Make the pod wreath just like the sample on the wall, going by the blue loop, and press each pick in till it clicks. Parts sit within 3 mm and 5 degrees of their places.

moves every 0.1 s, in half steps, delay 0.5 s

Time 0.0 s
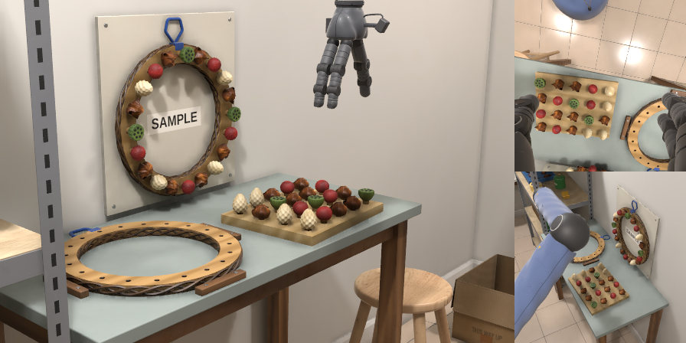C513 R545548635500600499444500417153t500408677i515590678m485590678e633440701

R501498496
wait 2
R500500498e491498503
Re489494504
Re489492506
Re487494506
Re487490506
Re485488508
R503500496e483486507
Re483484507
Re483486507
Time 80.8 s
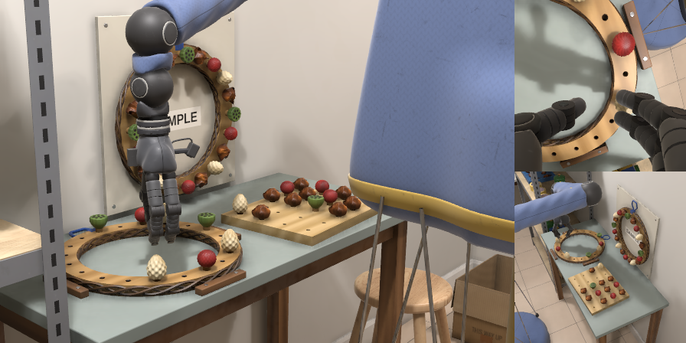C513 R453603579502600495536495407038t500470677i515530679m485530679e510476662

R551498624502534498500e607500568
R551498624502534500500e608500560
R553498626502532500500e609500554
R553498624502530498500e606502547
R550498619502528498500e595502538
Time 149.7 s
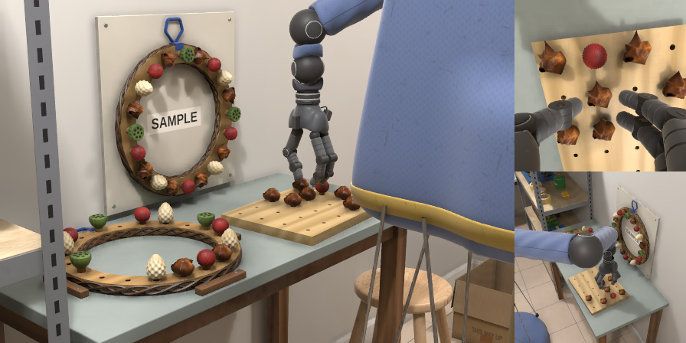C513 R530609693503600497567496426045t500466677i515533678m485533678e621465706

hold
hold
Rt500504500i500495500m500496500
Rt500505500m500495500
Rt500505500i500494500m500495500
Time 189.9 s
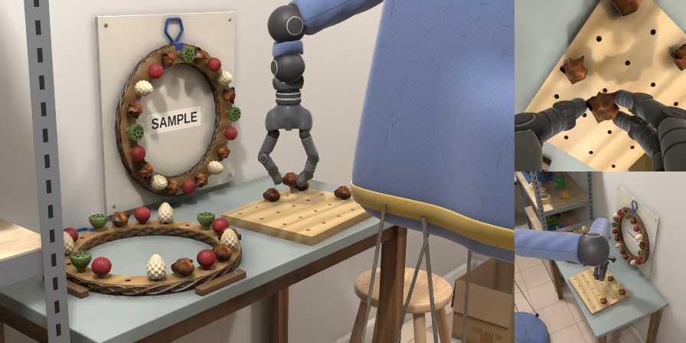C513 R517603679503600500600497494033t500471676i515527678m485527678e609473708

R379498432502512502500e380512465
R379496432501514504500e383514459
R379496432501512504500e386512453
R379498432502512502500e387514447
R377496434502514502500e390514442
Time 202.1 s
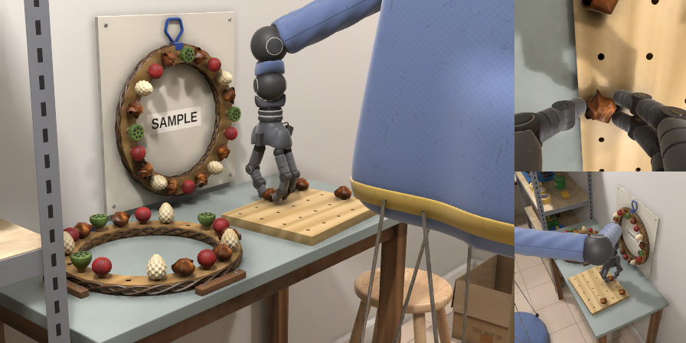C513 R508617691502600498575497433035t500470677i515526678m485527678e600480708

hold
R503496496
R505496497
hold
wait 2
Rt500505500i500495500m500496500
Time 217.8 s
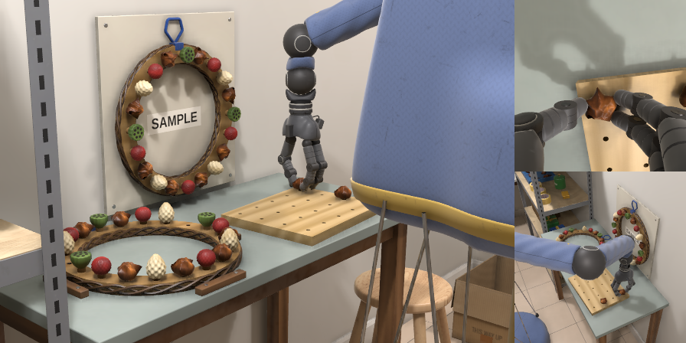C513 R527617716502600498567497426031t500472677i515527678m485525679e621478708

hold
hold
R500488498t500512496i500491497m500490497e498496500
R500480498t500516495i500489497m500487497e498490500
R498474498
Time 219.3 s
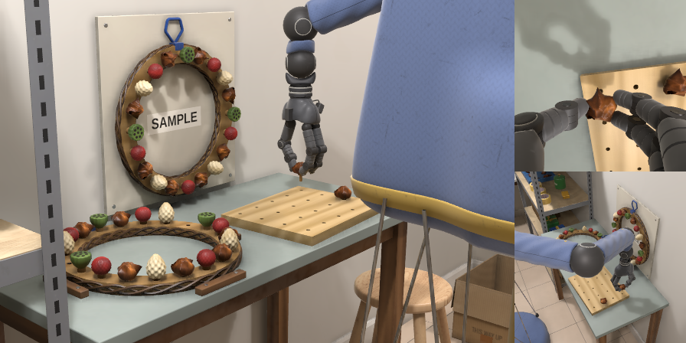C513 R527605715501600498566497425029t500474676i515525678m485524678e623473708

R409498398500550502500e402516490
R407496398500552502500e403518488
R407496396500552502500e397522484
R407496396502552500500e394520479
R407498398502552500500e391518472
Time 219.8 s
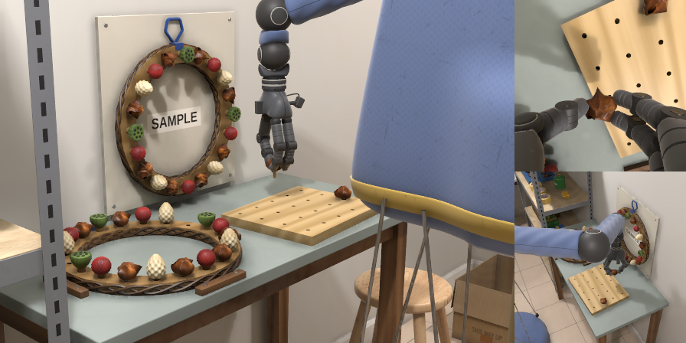C513 R507600694501600499541498409029t500474676i515525678m485524678e607470708

R407498398500548502500e392522466
R410496403500542502500e389502458
R419500412500536502500e394486453
R431504424500528502500e414492458
R456520448500518502500e444520473
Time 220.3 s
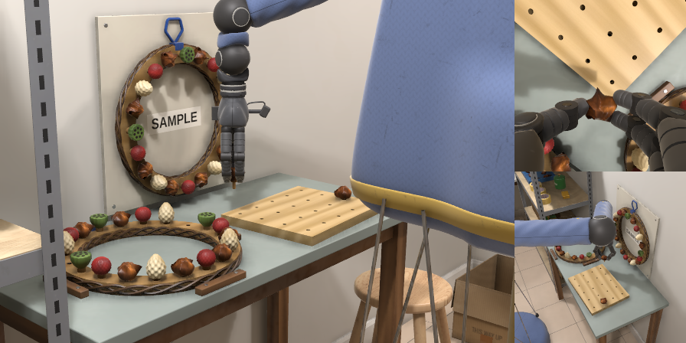C513 R482600668500600499495499400029t500474676i515525678m485524678e580473704

R476530470500510500500
R492524489
hold
hold
hold
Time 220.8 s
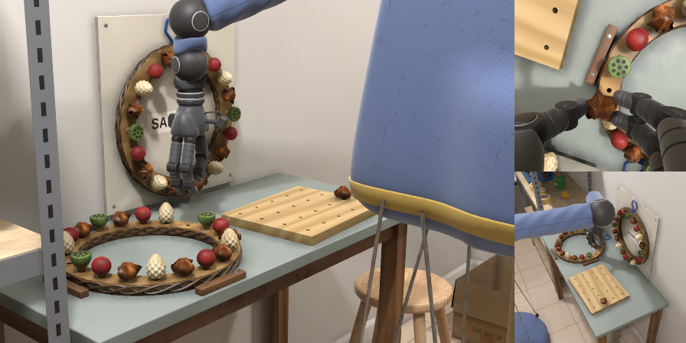C513 R461601645500600499462499407029t500474676i515525678m485524678e551472693

R505512495
R507526495
R507532497
R502528498
R503524496
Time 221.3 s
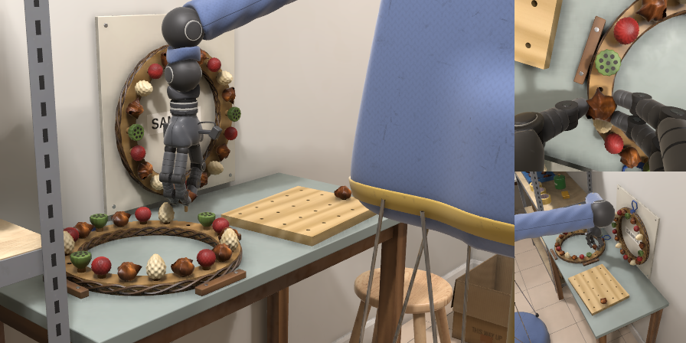C513 R459605643500600499460500409029t500474676i515525678m485524678e547476691

R501516496
R500506498
hold
hold
hold
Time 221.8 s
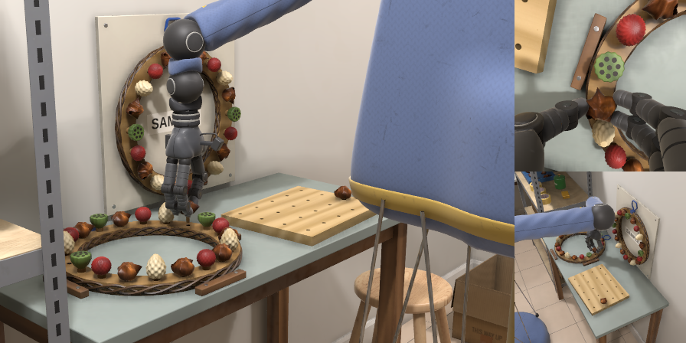C513 R460612643500600499460499408029t500474676i515525678m485524678e547481691

R500508498t500508497i500494498m500494498
R500516498t500501500i500499500m500499500
R500514498t500499500i500501500m500501500
Rt500498500i500503500m500503500
Rt500497500i500504500m500504500
Rt500497500i500504500m500504500
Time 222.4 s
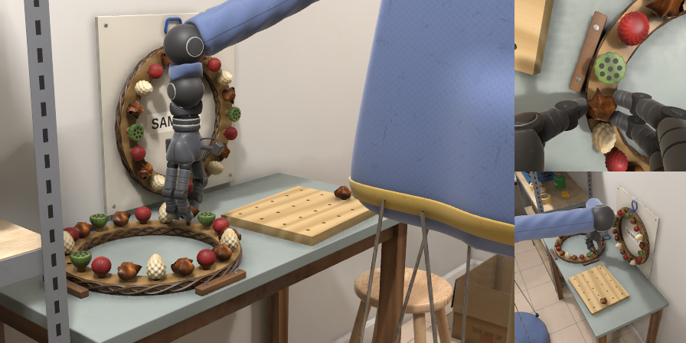C513 R460614643500600499460500408029t500474676i515525678m485524678e546482691

R500496498i500502500m500503500
R500490498
R500472498e502480500
R504456503t500499500
R509458518
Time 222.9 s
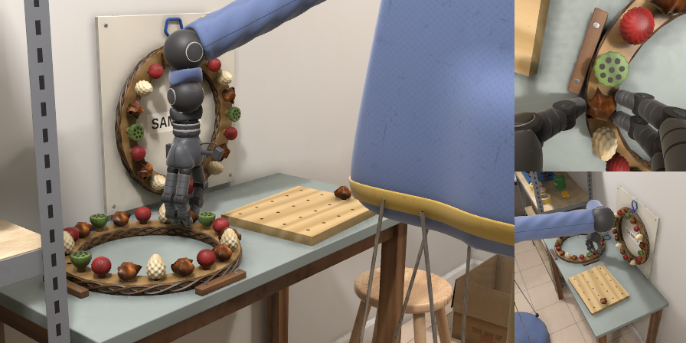C513 R460617643500600499460499408036t500470677i515529678m485528678e546484691

R515472533
R515488531
R509500518
R503514505
R500520498
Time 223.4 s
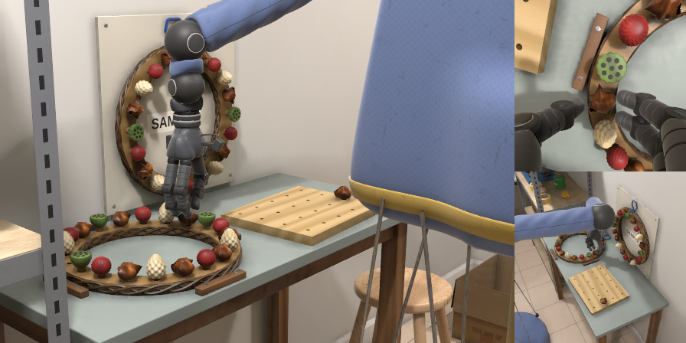C513 R460611644500600499460499408040t500468677i515530678m485530678e547480691

R501514496
hold
Ri500502501m500502500
hold
R502504500t500498500i500504502m500505501
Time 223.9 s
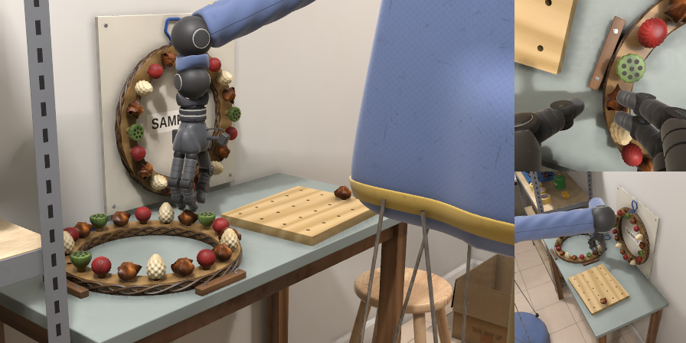C513 R463610650500600499460499408040t500468677i515530678m485530678e552479694

R508478501i500505502m500505501
R519452507502498500500i500505502m500505501
R547446522502488500500i500501500m500502500e551458520
R579462537502478500500m500499500e578466531
R604482549500468500500e600478536
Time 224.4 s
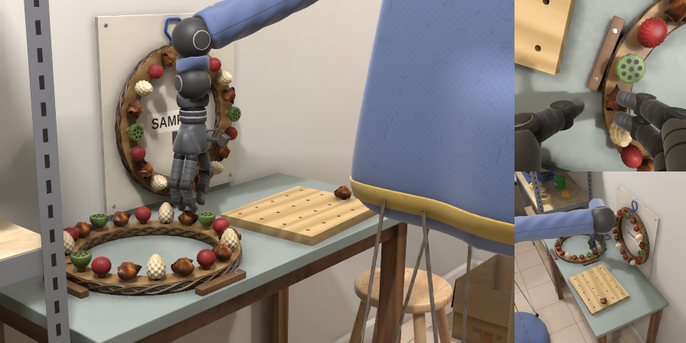C513 R463611650500600498460498408040t500468677i515530677m485530677e552480694

R616494559498458500500i500499500e614486536
R622498562498452498500e622486534
R620496562500450498500e629490531
R620498560500448498500e630494525
R620498562498446498500e627492516
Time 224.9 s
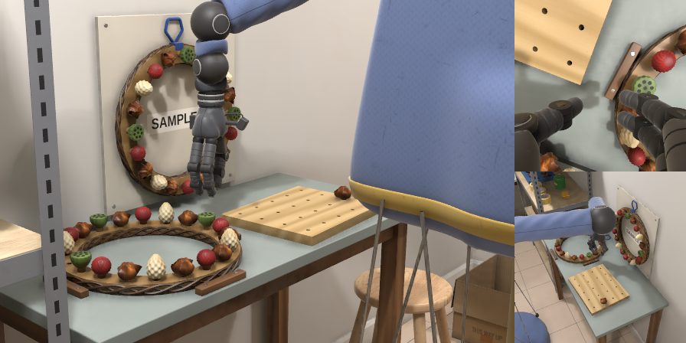C513 R475602656499600500470499405046t500466677i515534678m485534678e563473698

R620498560498446498500e630496511
R620498560500446498500e631500505
R620498560500450498500e630502499
R618498559500454498500e629510492
R605498553500462498500e625534490
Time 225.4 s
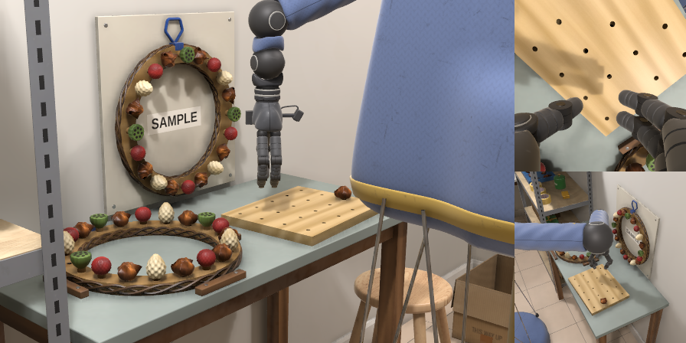C513 R507602673500600498515499401045t500466677i515533678m485533678e596469706

R590500545500470498500e603538488
R570506533500480498500
R547508524500490498500
R525510510500496498500
hold
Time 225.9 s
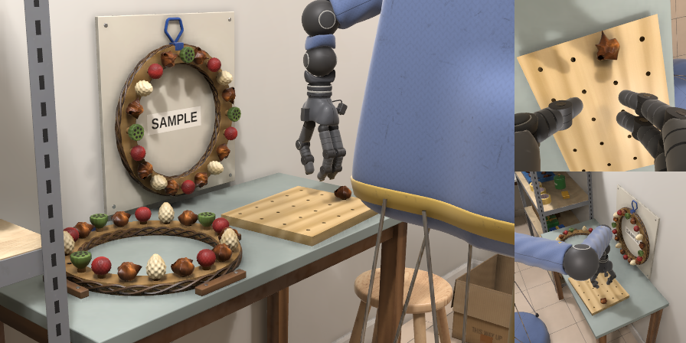C513 R539602689501600498557498418045t500466677i515533678m485533678e631469707

hold
hold
R502514498e498518500
R502532498
R502548498
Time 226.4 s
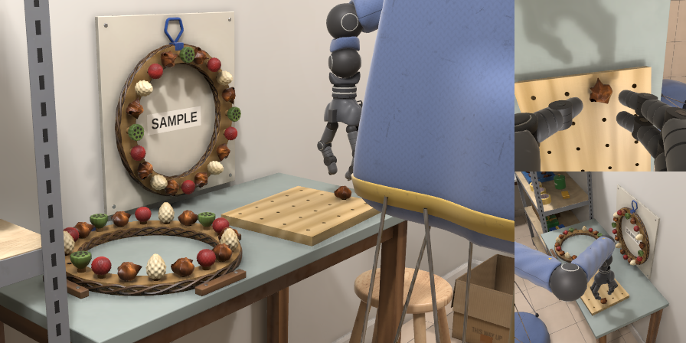C513 R552604696501600497567497426045t500466677i515533678m485533678e650475704

R500550498
R501542496
R500524498e496520501
R500508498e502514500
Re506510499
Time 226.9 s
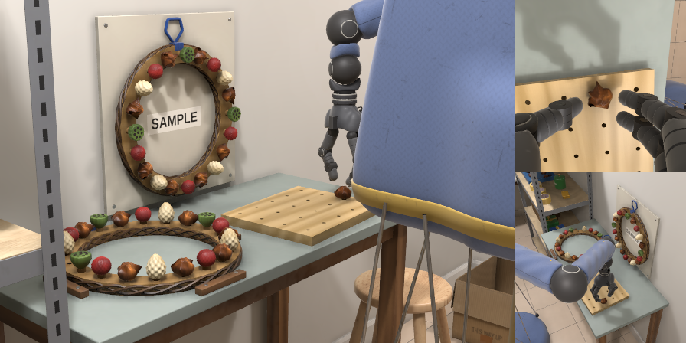C513 R553609696502600497567497426045t500466677i515533678m485533678e649477704

hold
hold
hold
hold
Rt500506500i500494500m500494500
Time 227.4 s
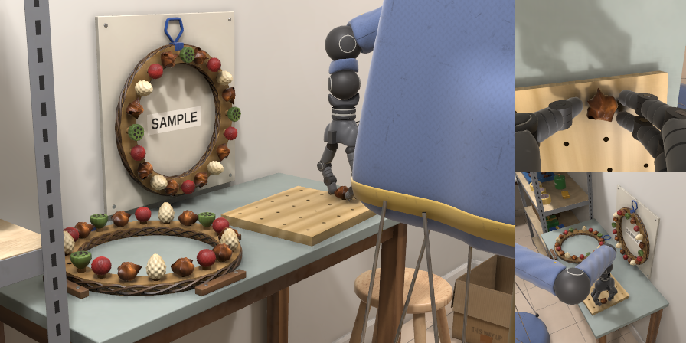C513 R553617697502600497567497426045t500466677i515533678m485533678e647482705

hold
Rt500506500i500494500m500494500
Rt500506500i500494500m500494500
Rt500506500i500494500m500494500
Rt500502499i500498499m500498499
Rt500505498i500496498m500496498
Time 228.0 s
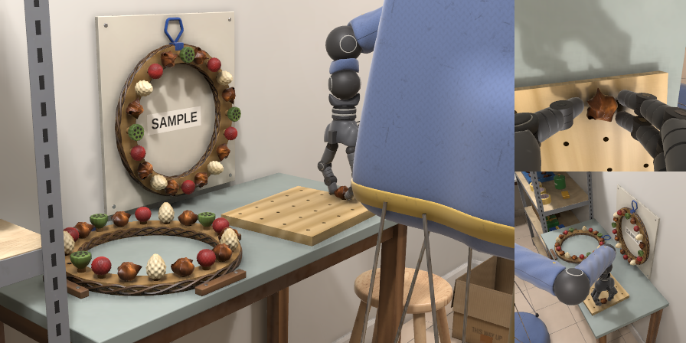C513 R553617697502600497567497426039t500469677i515530679m485530678e648482705

Rt500508497i500494498m500494498
Rt500509497i500494498m500494498
Rt500509497i500494498m500494498
hold
hold
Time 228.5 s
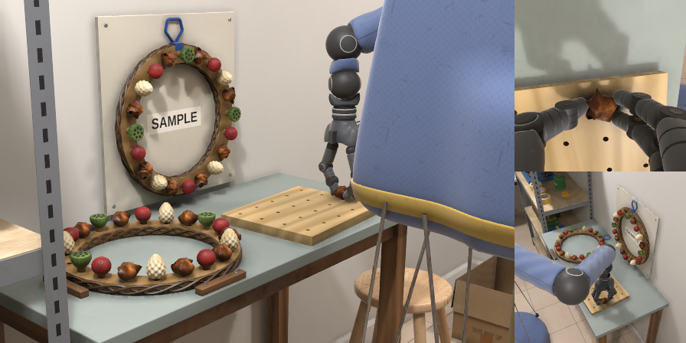C513 R553617696502600497567497426031t500473677i515526679m485526679e648482705

R499490496t500513496i500491498m500490498
R499482496t500516494i500488496m500488496
R500474498t500516494
R500470498m500487496
R500466498
R499462496
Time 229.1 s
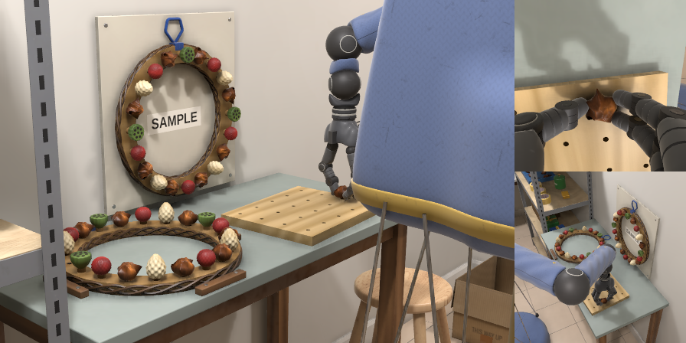C513 R553617696502600497567497426029t500474677i515525678m485525678e648482705

R493450491500502498500
R482442483500506498500
R453448464500510500500e458476507
R426466442500516500500e423478514
R405482424500522500500e394486515
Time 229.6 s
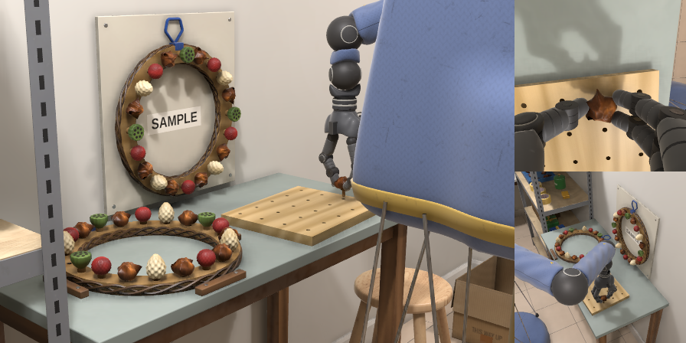C513 R553610696501600498567497426028t500474676i515524678m485525678e650480704

R396494418500524500500e380496513
R392496416500526502500e379496511
R394496416500530502500
R394498414502532502500
R394498416502532502500e374508492
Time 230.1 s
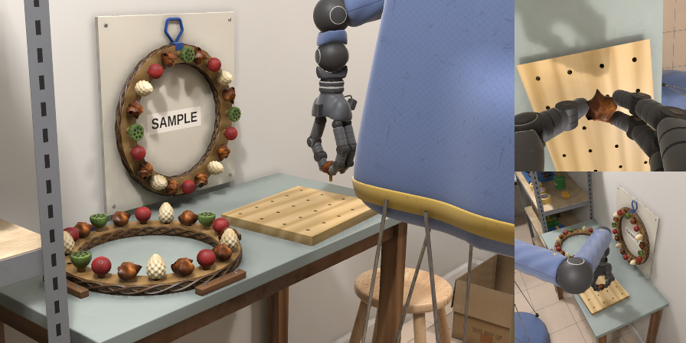C513 R541600688502600498560497420028t500474676i515524678m485525678e641475706

R394496416500534502500e373504484
R394498416500534502500e378508480
R394498414500536502500e377514474
R394496416500536502500e381512469
R394498414500536502500
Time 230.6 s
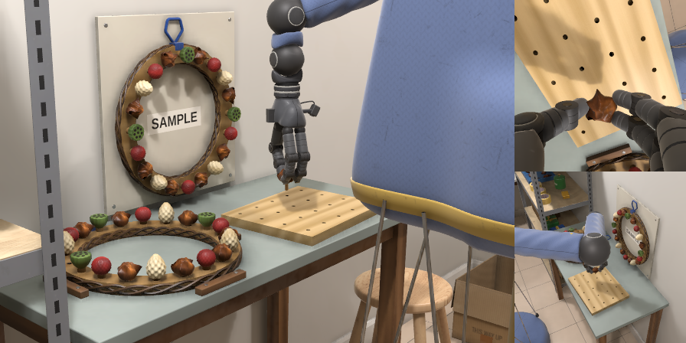C513 R513600666501600498536498407028t500474676i515524678m485525678e607474708

R394496416502536502500
R394496416502536502500e383516449
R392498414502536502500e384516443
R392498416502536502500e388518438
R394496416502534502500e395522435
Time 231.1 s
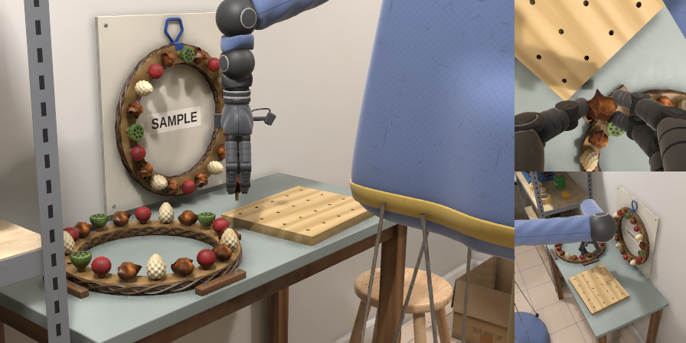C513 R484600644500600498505498400028t500474676i515524678m485525678e572475702

R398496419502532502500e398506427
R398498417500532502500e396480415
R396498418502530502500e399484409
R394496418502528502500e407506410
R398498417500526502500e414498405
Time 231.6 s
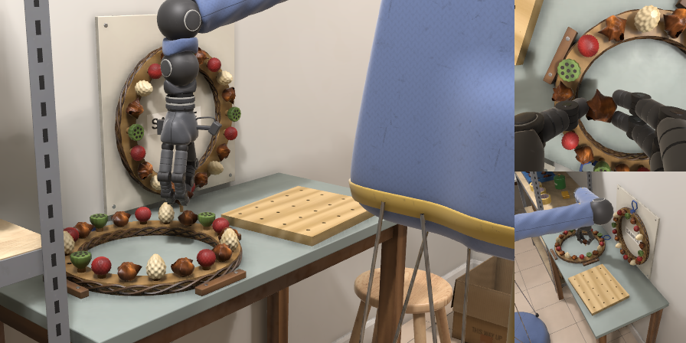C513 R456600623499600500472500404028t500474676i515524678m485525678e540478687

R401498421502524502500e417488398
R410500429502520502500e430496406
R421502437502518502500
R444518457502512502500
R468530475500506502500
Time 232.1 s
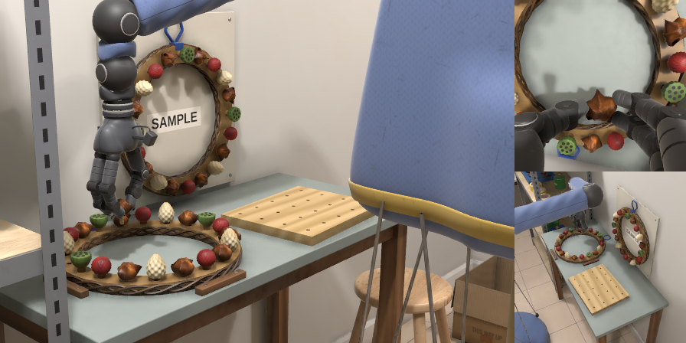C513 R428600601500600501447500415028t500474676i515524678m485525678e513477664

R487526490500504502500
hold
R502500500
hold
hold
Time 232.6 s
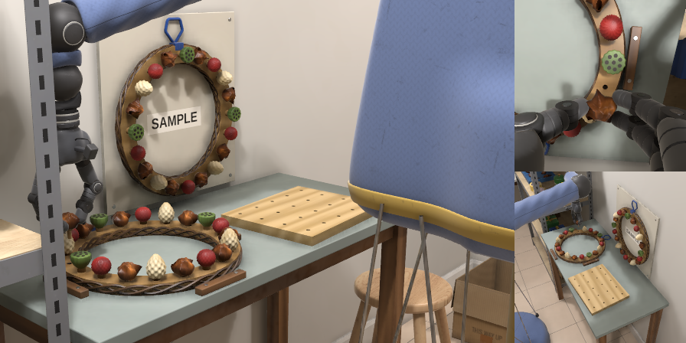C513 R408602586500600502434501425028t500474676i515524678m485525678e495478641

hold
hold
R502498500
hold
hold
hold
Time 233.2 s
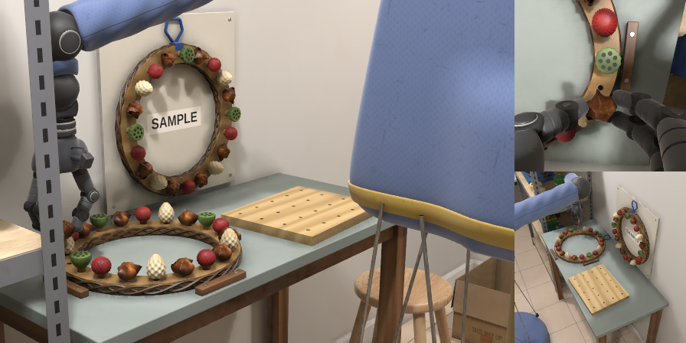C513 R407605585499600502433500426028t500474676i515524678m485525678e494481639

R509512493
R514528488
R510534489
R503528494
R503522496
R502516498
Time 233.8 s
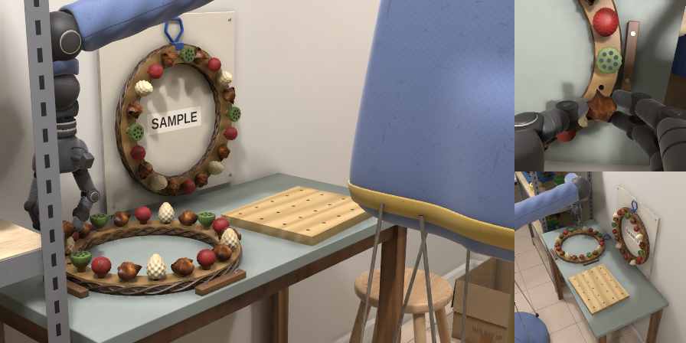C513 R407605586499600502433500426028t500474676i515524678m485525678e494481639

hold
R500500498
hold
hold
hold
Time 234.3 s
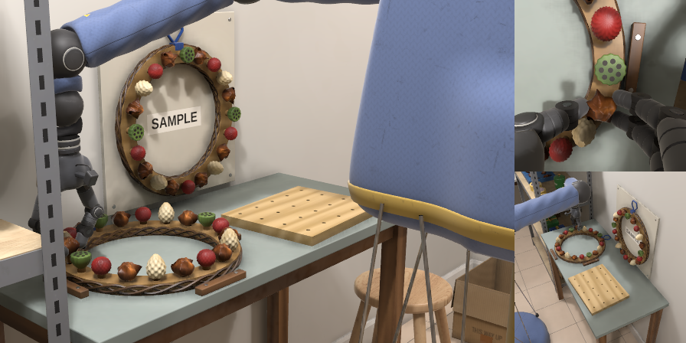C513 R409613584499600502433501426028t500474676i515524678m485525678e493486639

hold
hold
R503498496
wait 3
R500508500t500509497i500494498m500493498
R500516500t500501500i500499500m500499500
